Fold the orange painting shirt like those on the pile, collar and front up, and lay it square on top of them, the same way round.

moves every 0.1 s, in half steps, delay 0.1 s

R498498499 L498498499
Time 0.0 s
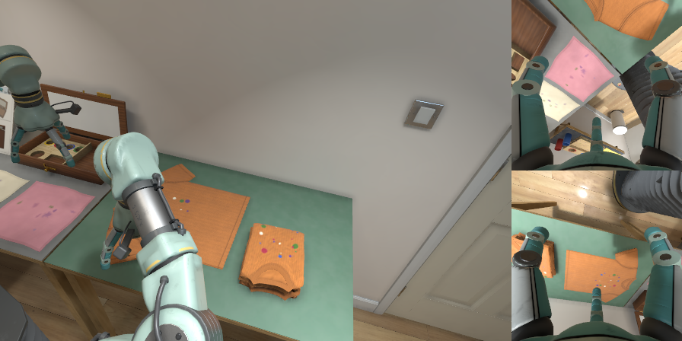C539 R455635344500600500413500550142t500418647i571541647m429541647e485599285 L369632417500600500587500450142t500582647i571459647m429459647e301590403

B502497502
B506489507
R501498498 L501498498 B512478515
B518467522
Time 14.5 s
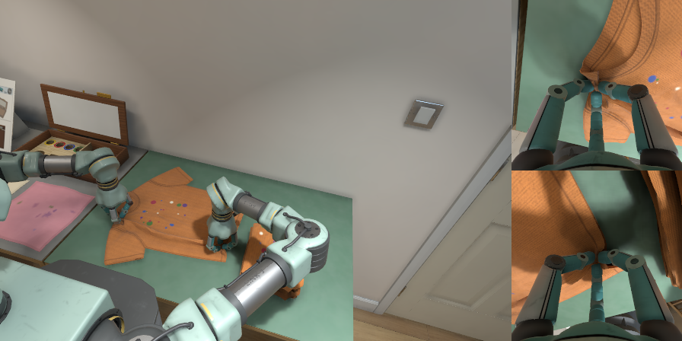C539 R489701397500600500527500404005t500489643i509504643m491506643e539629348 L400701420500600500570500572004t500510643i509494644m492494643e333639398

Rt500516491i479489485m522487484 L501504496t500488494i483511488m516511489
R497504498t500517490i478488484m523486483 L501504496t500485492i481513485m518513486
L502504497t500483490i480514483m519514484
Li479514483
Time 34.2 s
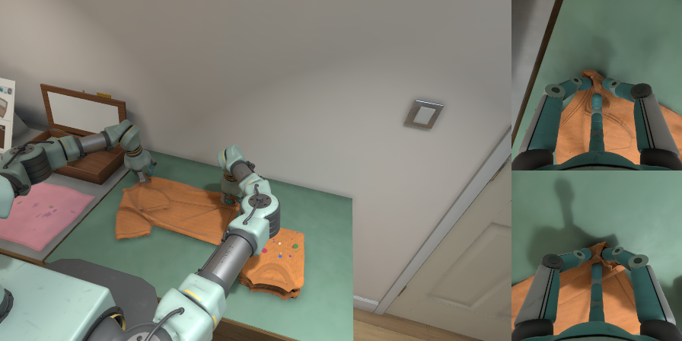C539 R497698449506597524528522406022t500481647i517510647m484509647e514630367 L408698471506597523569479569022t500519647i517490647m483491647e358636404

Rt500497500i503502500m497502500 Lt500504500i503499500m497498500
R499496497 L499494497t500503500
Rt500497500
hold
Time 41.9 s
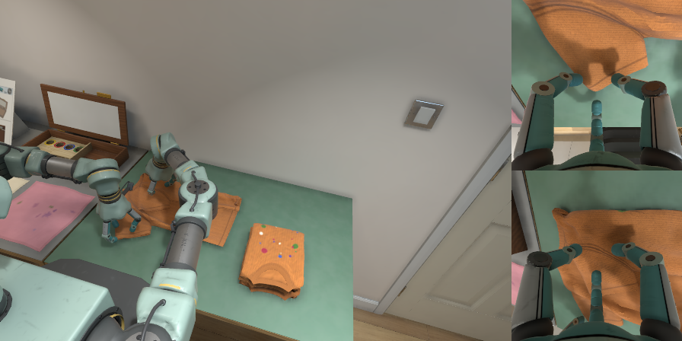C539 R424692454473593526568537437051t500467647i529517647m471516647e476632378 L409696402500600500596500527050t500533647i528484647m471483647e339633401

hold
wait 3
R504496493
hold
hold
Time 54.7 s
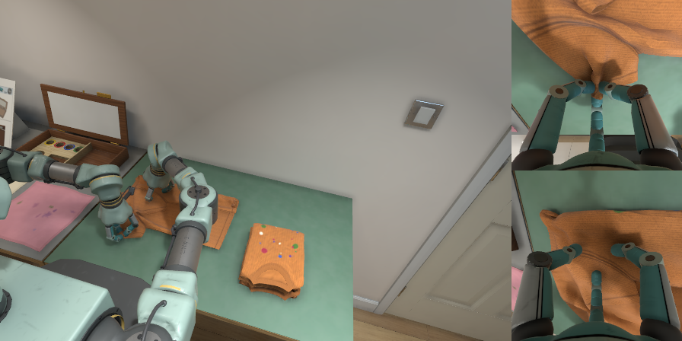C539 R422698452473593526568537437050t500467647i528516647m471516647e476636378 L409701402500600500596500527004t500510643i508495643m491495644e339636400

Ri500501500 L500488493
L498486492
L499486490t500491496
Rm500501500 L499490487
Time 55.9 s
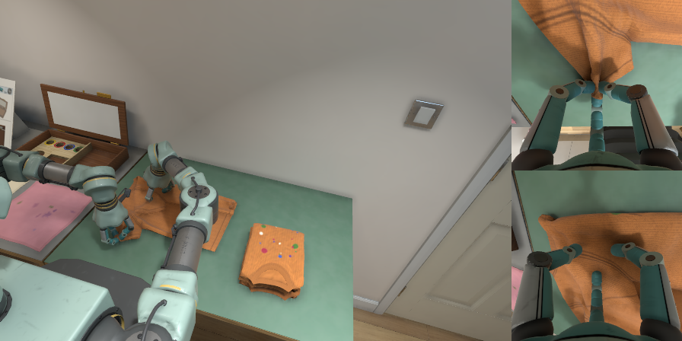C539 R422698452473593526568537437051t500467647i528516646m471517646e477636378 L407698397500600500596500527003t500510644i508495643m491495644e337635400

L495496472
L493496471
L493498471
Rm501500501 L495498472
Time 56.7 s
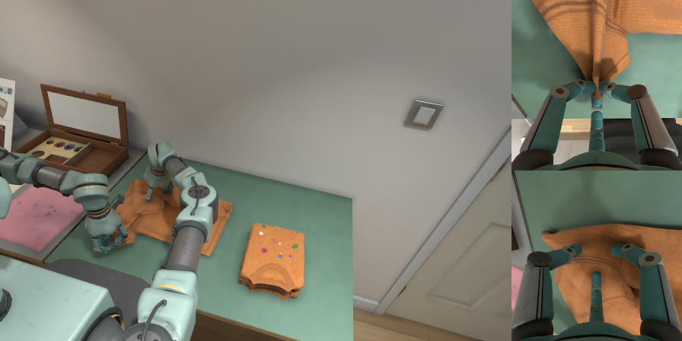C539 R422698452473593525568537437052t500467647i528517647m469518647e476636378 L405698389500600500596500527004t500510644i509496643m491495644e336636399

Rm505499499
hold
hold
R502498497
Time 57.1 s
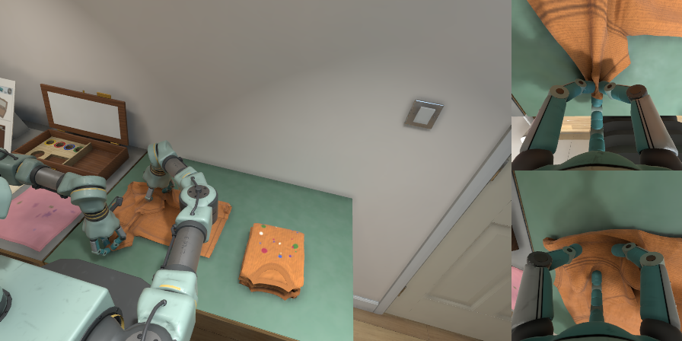C539 R422698452473593526568537437050t500467647i529517646m472516647e476636378 L405698387500600500596500527003t500510644i508495643m491495644e336636399

hold
Ri502500501
R503492495m501500500
R504482493
R508466491
R511454488500498500500i501500500m499500500
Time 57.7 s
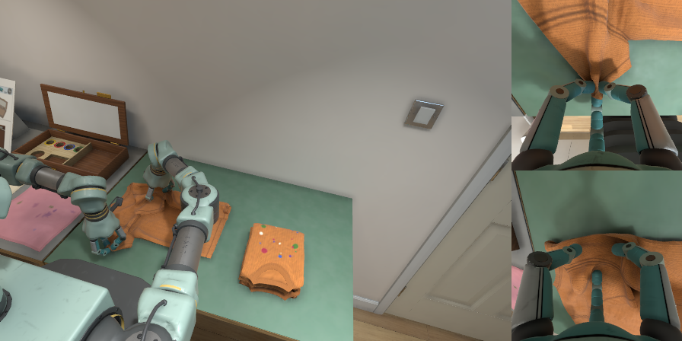C539 R423696452473593526568537437050t500467647i530517647m473516647e478635378 L405698387500600500596500527003t500510644i508495643m491495644e336636399

R516442484i499500500
R522436481m498500500
R526434479498500499500
R533432476497500498500
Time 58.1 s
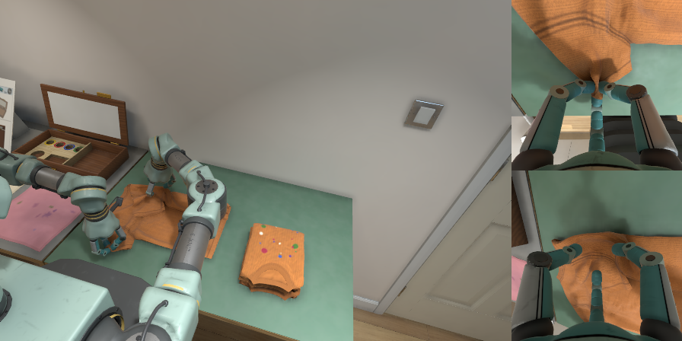C539 R425689450473593526569537438051t500467647i530517647m472516647e482630377 L405698387500600500596500527003t500510644i508495643m491495644e336636399

R537432474494502494500
R543432471493502493500
R546436471491502492500
R552440470489502491500
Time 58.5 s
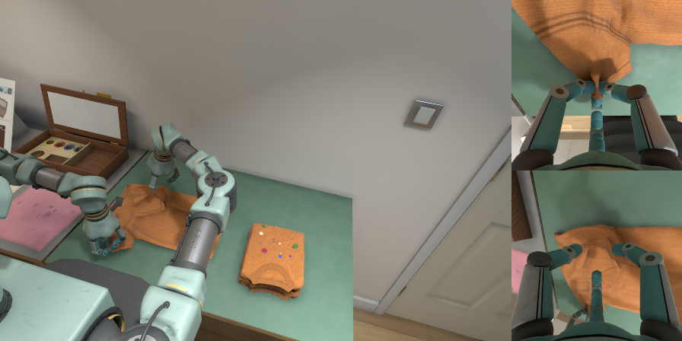C539 R431678446476594523569533436051t500467647i529517647m471516647e488623377 L405698387500600500596500527003t500510644i508495643m491495644e336636399

R552446470489502488500
R551450471489502488500
R547458473489502488500
R542466477489502491500
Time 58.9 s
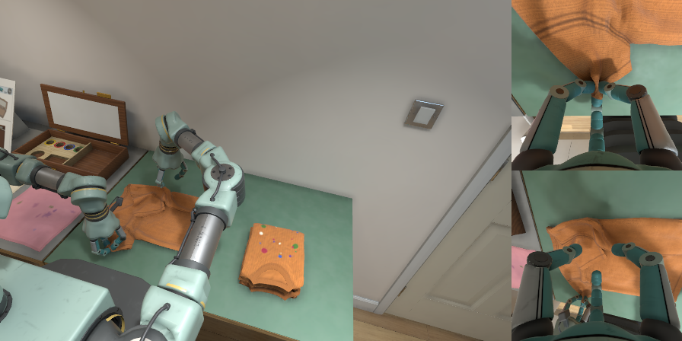C539 R439670442482597518570525434051t500467647i529517647m471516647e492615375 L405698387500600500596500527003t500510644i508495643m491495644e336636399

R531476482491500492500
R519486489
R510492492
R503496495
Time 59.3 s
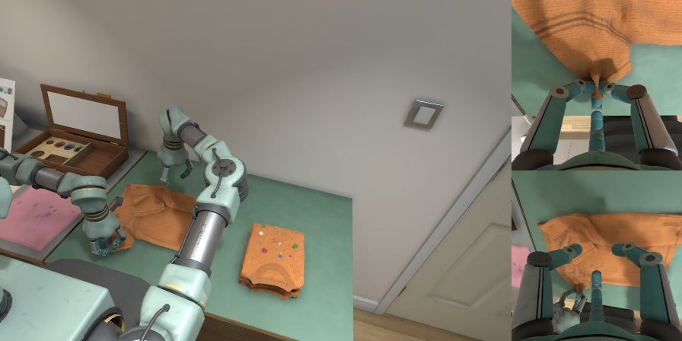C539 R444667440486598514571519433051t500467647i529517647m471516647e493610374 L405698387500600500596500527003t500510644i508495643m491495644e336636399

hold
hold
R510498485498502499500
R521498473497502498500
R534500460494502494500
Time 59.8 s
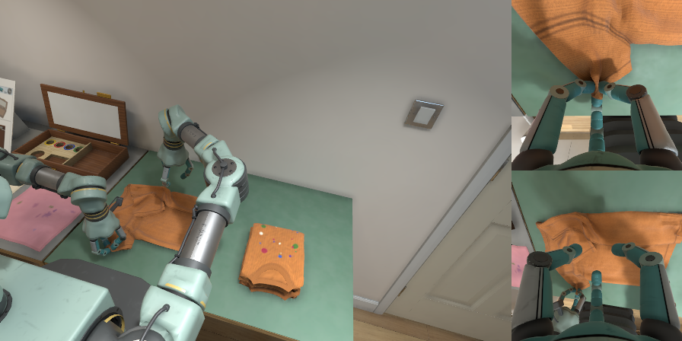C539 R445667438487598513571518432051t500467647i529517647m471516647e494610373 L405698387500600500596500527003t500510644i508495643m491495644e336636399

R541500450493500493500
R548502443491500492500
R552506436491500492500
R554510430489500491500
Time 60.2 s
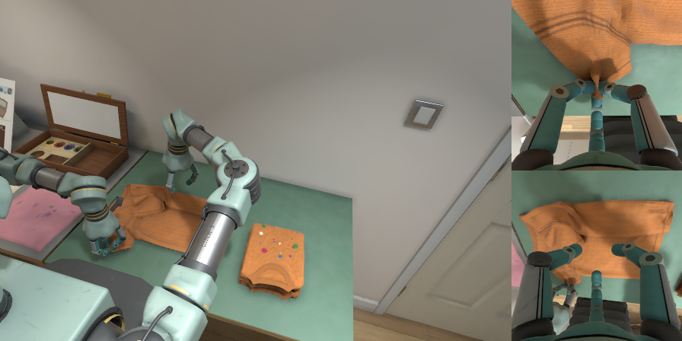C539 R452668430491599509572512431051t500467647i529517647m471516647e502608370 L405698387500600500596500527003t500510644i508495643m491495644e336636399

R556514427491500489500
R556518424491500489500
R556522424491502492500
R554524423493502493500
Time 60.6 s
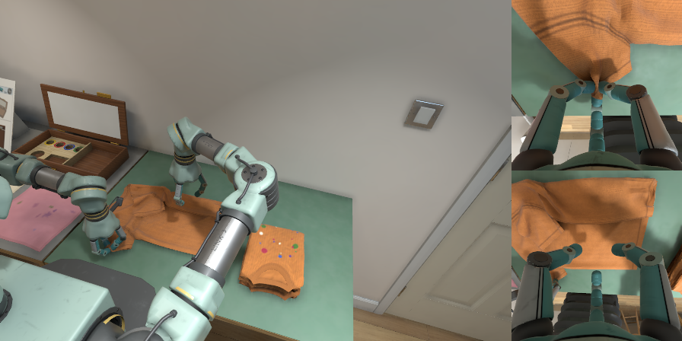C539 R461671419497600504572505431051t500467647i529517647m471516647e512607366 L405698387500600500596500527003t500510644i508495643m491495644e336636399

R550528425494500494500
R546532427493500496500
R542534430495500497500
R537540434
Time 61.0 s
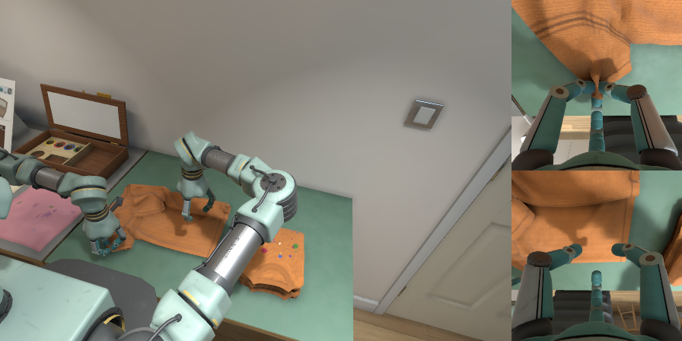C539 R468676407500600501572501430051t500467647i529517647m471516647e521608360 L405698387500600500596500527003t500510644i508495643m491495644e336636399

R532546437
R526554443
R523560448
R518560455
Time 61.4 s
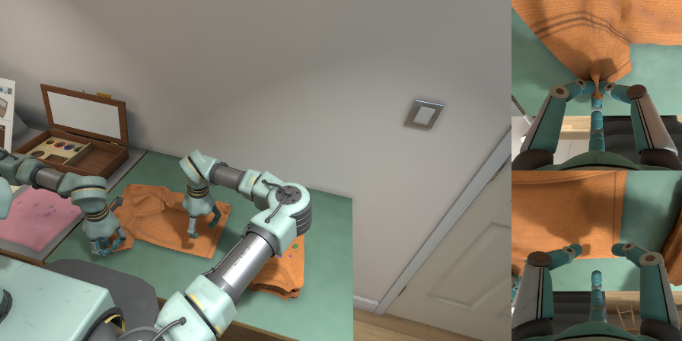C539 R473684398500600501572500430051t500467647i529517647m471516647e529613356 L405698387500600500596500527003t500510644i508495643m491495644e336636399

R517558461
R512550467
R508542474
R505528482
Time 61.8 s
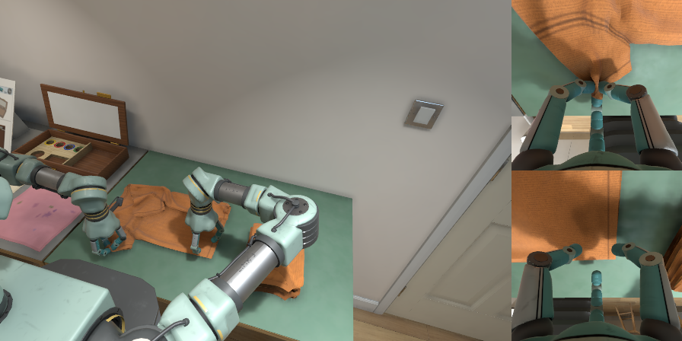C539 R475692393500600500572500430051t500467647i529517647m471516647e532617354 L405698387500600500596500527003t500510644i508495643m491495644e336636399

hold
hold
hold
hold
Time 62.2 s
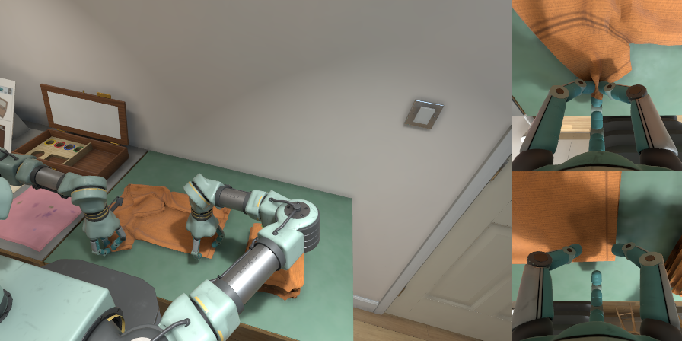C539 R476695392500600500572500430051t500467647i529517647m471516647e533620353 L405698387500600500596500527003t500510644i508495643m491495644e336636399

hold
hold
R498498499
R497498501
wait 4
R499500497
R501506496
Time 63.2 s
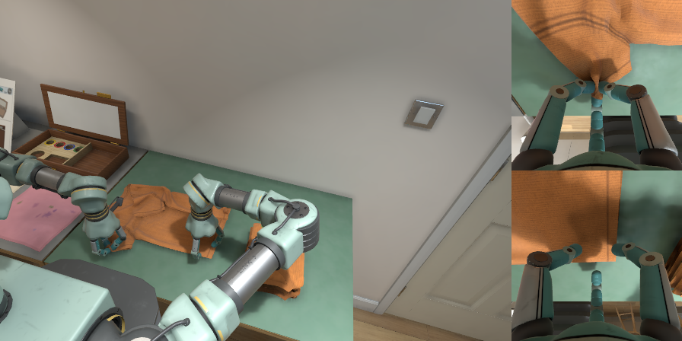C539 R476695392500600500572500430051t500467647i529517647m471516647e533620354 L405698387500600500596500527003t500510644i508495643m491495644e336636399

R500512493
R500516493
R502516494
R501514496
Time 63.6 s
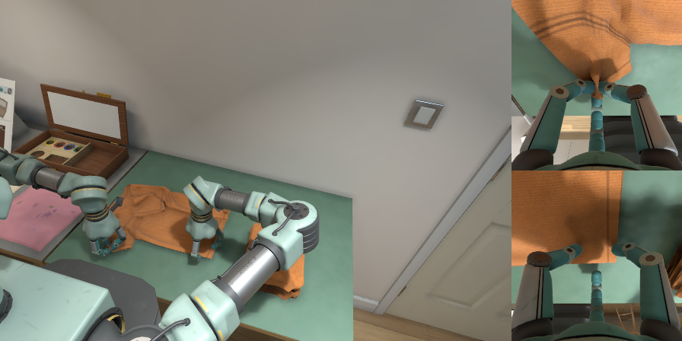C539 R476698391500600500572500430051t500467647i529517647m471516647e533622354 L405698387500600500596500527003t500510644i508495643m491495644e336636399

R501510496
R499508497
R499506497
R499506497
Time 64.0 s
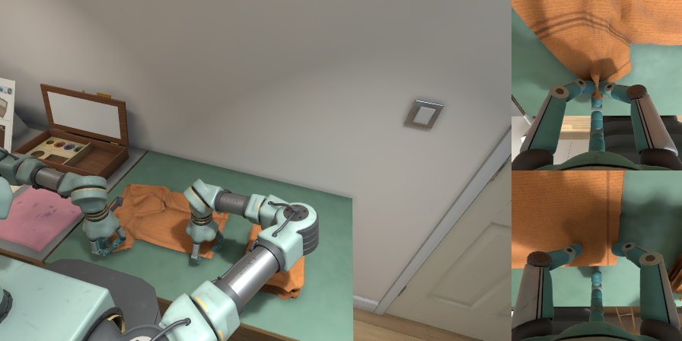C539 R476700391500600500572500430051t500467647i529517647m471516647e533623354 L405698387500600500596500527003t500510644i508495643m491495644e336636399

R498506499
R499506497i499500499
R499506497
hold
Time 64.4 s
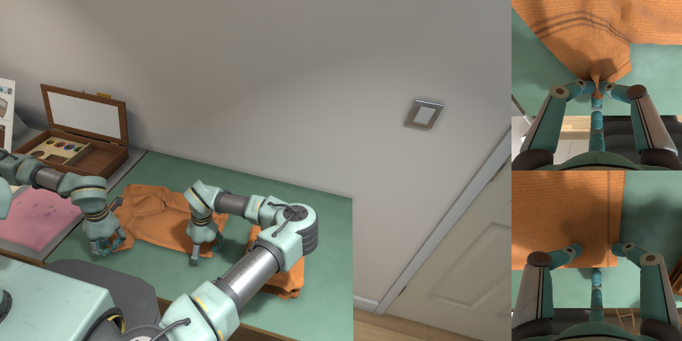C539 R476700391500600501572500430050t500467647i528517646m471516647e533623354 L405698387500600500596500527003t500510644i508495643m491495644e336636399

Rt500503499i497498499m503498499
Rt500509498i490494498m511494497
Rt500514495i484490494m517490493
Rt500514496i483490494m517490493
Rt500511497i488492495m513493495
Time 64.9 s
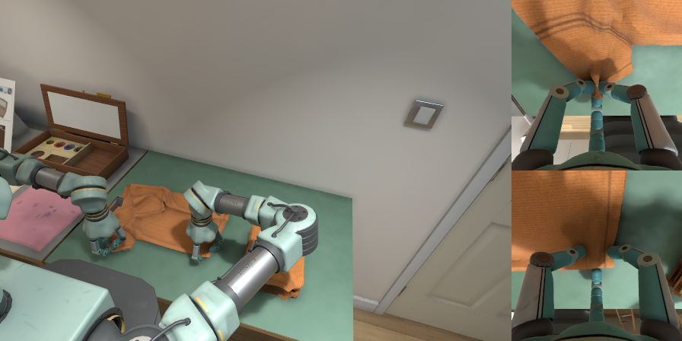C539 R476701391500600501572500430025t500478643i517510642m483509642e533624354 L405698387500600500596500527003t500510644i508495643m491495644e336636399

R501500498t500505500i496497500m504498500
R501502498t500500502i502501503m499501503
R501504498i504503504m496503504
R499506497t500497502i504503503m496503503
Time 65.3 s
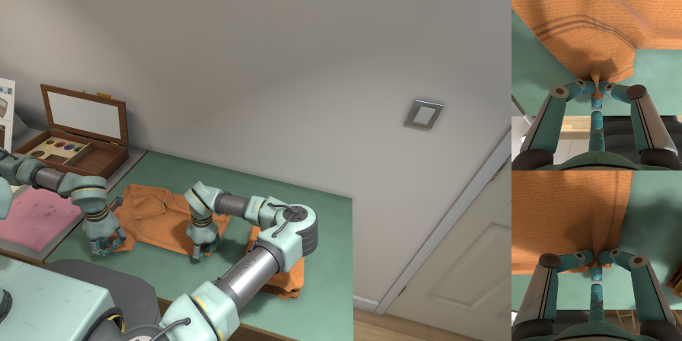C539 R476701391500600501572500430012t500485643i512507642m489506642e533624354 L405698387500600500596500527003t500510644i508495643m491495644e336636399

Rt500497503i504502503m496502503
R501504498t500496503i504502503m496502502
Ri505503503
Rt500495502m497501501
Rt500493503i506504503m496502502
R501504498t500491503i508505503m494503502
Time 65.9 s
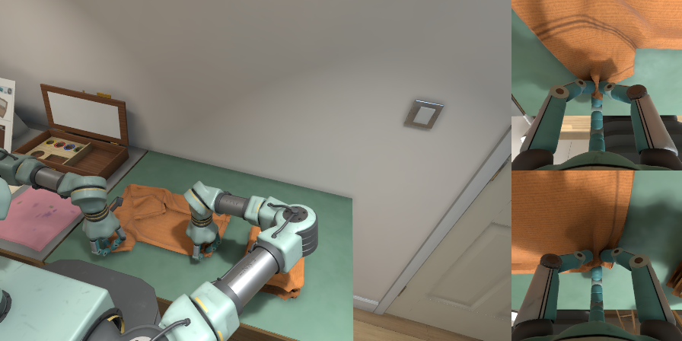C539 R476701391500600501572501430018t500484644i514508644m484509645e533624354 L405698387500600500596500527003t500510644i508495643m491495644e336636399

Rt500491503i508505503m493504502
Rt500491503i509505503
R501504496t500491502i509504502m494504501
Rt500491502i509504502m495503501
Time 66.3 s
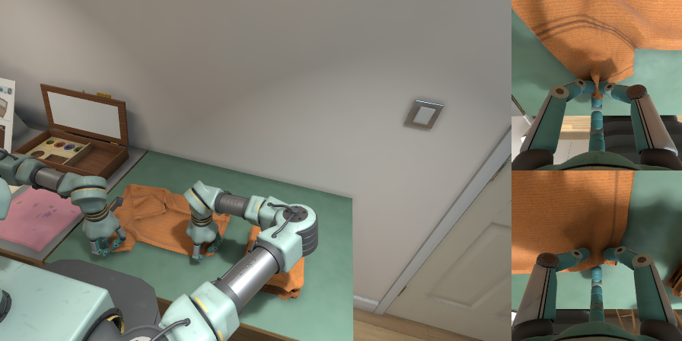C539 R476701391500600501572501430028t500479645i518511645m480511646e533624354 L405698387500600500596500527003t500510644i508495643m491495644e336636399

Rt500492502i508504502m496503501
R499504497t500500501i499500500m503499499
Rt500508498i490495497m511494496
R499502497t500513495i483491493m518489492
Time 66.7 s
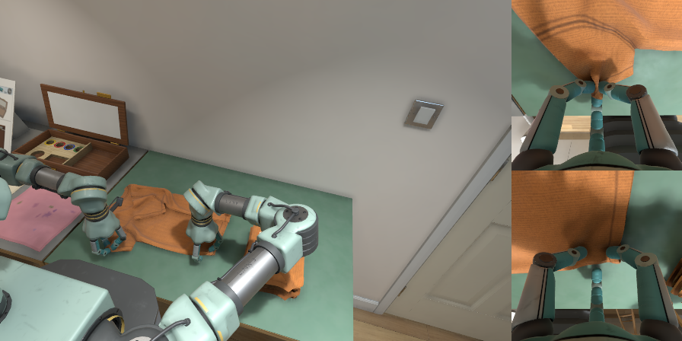C539 R476701391500600501572501430030t500477645i520511645m480512645e533624354 L405698387500600500596500527003t500510644i508495643m491495644e336636399

Rt500513494i484491492m517490491
R499502497t500510496i488493494m512493494
R499500497t500506499i494496498m506497498
R499502497
R501502498t500504500i495498499m505498499
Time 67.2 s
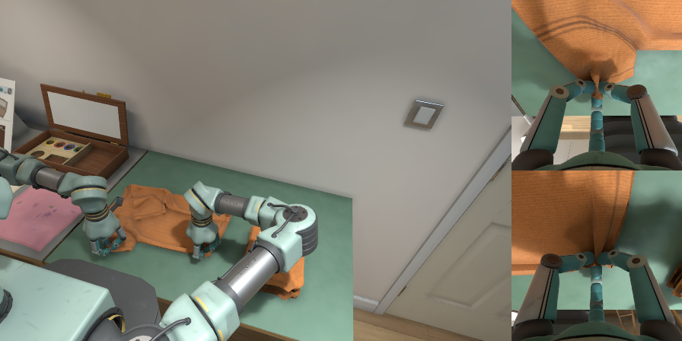C539 R476701391500600501572500430004t500488642i508504641m492504641e533624354 L405698387500600500596500527003t500510644i508495643m491495644e336636399

R501504498t500501501i498499500m503499500
Rt500499501i500501501m500500501
Rt500498502i501501502m499501502
Rt500497502i503502502m497502502
hold
Ri503502502m498501501
Rt500500501i498499500m503498499
R501504496t500505499i492495496m510494495
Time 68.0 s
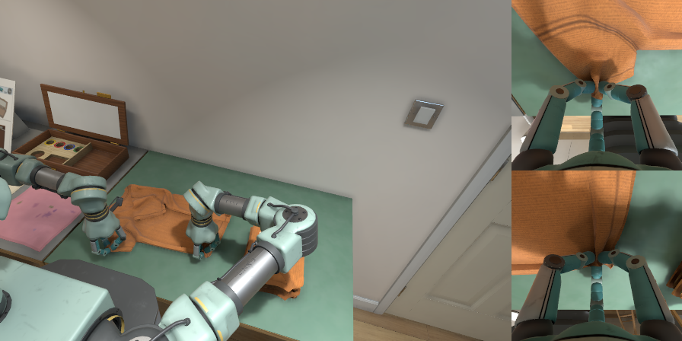C539 R476701391500600501572501430007t500489643i509505643m489506644e533624354 L405698387500600500596500527003t500510644i508495643m491495644e336636399

Rt500508497i488493493m514492492
Ri490494494m512493493
R502502497t500508496i489494493m512493492
Rm513493492
R502504497i488493493
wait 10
R502500497497500501500 L500488500
R502496497 L502476501
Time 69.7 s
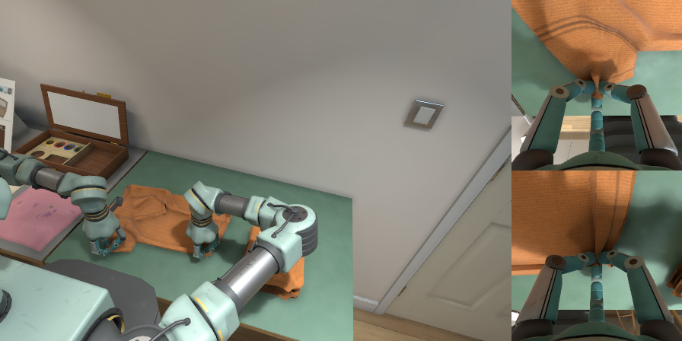C539 R476701391500600501572501430003t500490643i508504643m492505644e533624354 L405698387500600500596500527003t500510644i508495643m491495644e336636399

R502490497 L501466503
R504486498 L501458506
R504480498 L500454507
R503476499 L501450510
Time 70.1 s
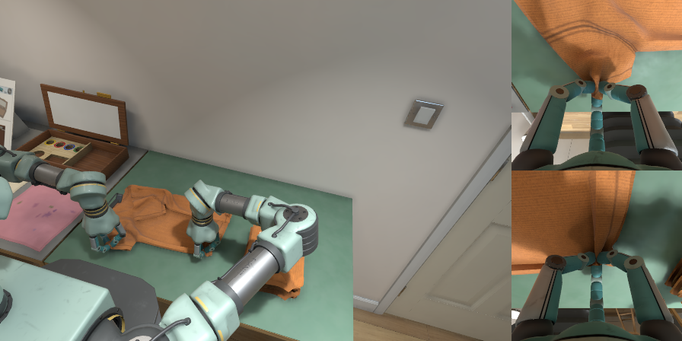C539 R476700391500600499572500430003t500490643i508504643m492504644e533623353 L405693388500600500596500527003t500510644i508495643m491495644e336632400

R503474499 L502448511
R503472502 L503446514
R505470503 L504444519502500501500
R506466506501502498500 L506442523
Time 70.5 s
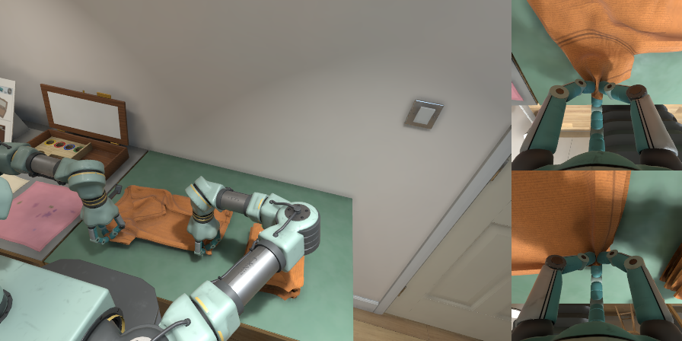C539 R477696391500600500572500430003t500490643i508504643m492504644e534620353 L406686391500600500596500527003t500510644i508495643m491495644e336626400

R508464510 L507440529503500499500
R509462516504500498500 L508438534503500499500
R510460521506500499500 L509436540506500499500
R512458525506500499500 L510434546506500499500
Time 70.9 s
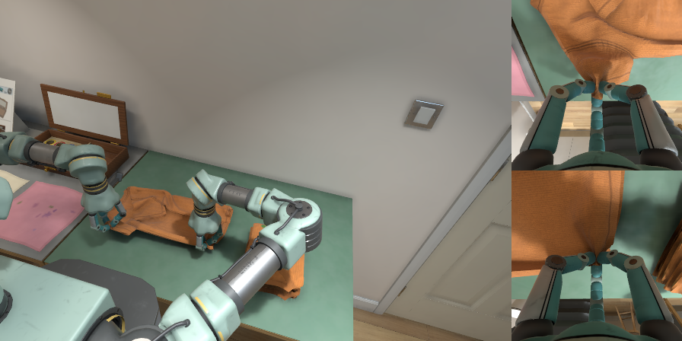C539 R478692393500600500571500430003t500490643i508504643m492504644e534618353 L407678395500600501596500527003t500510644i508495643m491495644e337621400

R513456528508500498500 L512432551508500498500
R515454532508500498500 L514432555508500498500
R515452534509500497500 L514432558511500498500
R516452537509500497500 L515432561511500498500
